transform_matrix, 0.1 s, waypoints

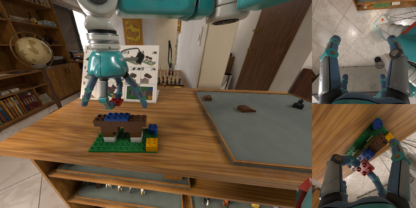R 424 -116 958, 0 1 -100, -81 59 0, 27, tips 0 -20 110, 75 0 122, 0 20 110, -82 0 120. L 305 326 1307, 0 0 -100, 0 -100 0, 126, tips 0 73 123, 73 0 123, 0 -73 123, -73 0 123. Base. Head -35 28. Camera 151 -53 1093, 72 -51 -46, -58 -82 0
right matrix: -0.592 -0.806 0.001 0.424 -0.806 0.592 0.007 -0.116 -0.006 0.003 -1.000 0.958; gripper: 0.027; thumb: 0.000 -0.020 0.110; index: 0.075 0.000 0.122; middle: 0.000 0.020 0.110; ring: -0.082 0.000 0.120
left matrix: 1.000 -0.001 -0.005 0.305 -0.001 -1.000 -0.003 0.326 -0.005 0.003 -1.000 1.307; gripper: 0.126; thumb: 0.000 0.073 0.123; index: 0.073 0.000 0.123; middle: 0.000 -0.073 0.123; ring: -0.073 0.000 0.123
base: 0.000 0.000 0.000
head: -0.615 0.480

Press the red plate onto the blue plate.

right matrix: -0.598 -0.802 0.008 0.424 -0.802 0.598 0.011 -0.115 -0.014 0.000 -1.000 0.950; gripper: 0.012; thumb: 0.000 -0.003 0.098; middle: 0.000 -0.005 0.090
left matrix: 1.000 0.000 -0.001 0.305 0.000 -1.000 0.000 0.327 -0.001 0.000 -1.000 1.307
head: -0.599 0.482
